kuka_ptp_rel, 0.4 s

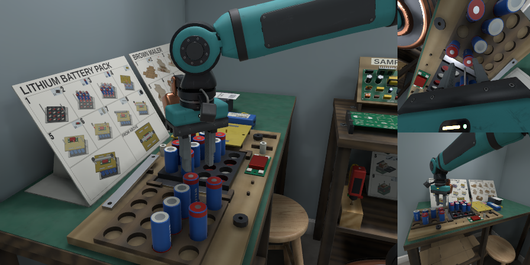R joints -24 -6 110 -1 76 62, 541 216 925, 0 -1 -100, 61 79 -1, 40. Camera 289 711 1217, 42 -83 -38, -90 -45 -1

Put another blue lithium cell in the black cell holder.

PTP_REL {A1 -2.49, A2 1.76, A3 -1.81, A4 -0.01, A5 0.04, A6 2.50}
